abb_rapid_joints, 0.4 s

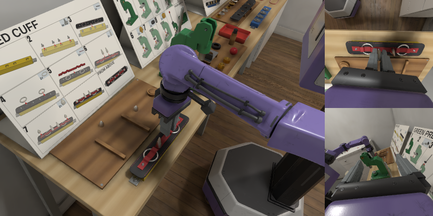R joints 126 39 35 88 61 -73 96, 563 -84 276, 2 100 -7, 98 -3 -22, 94. L joints 126 90 50 111 56 104 152, 421 441 67, 0 0 -100, 29 96 0, 14. Torso joints 687. Camera 303 857 574, 23 -67 -71, -91 -41 10
T_ROB_R: MoveAbsJ [125.8,39.0,35.4,87.9,61.3,-72.9,95.9], vmax, fine, tool0;
T_ROB_R: g_MoveTo 94.0;
T_ROB_L: MoveAbsJ [126.0,90.1,49.6,111.4,55.9,103.6,152.3], vmax, fine, tool0;
T_ROB_L: g_MoveTo 13.9;
Set_torso [687.0];

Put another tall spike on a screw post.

T_ROB_L: MoveAbsJ [125.3,89.9,48.6,111.3,56.4,101.4,165.6], vmax, fine, tool0;
T_ROB_L: g_MoveTo 0.0;
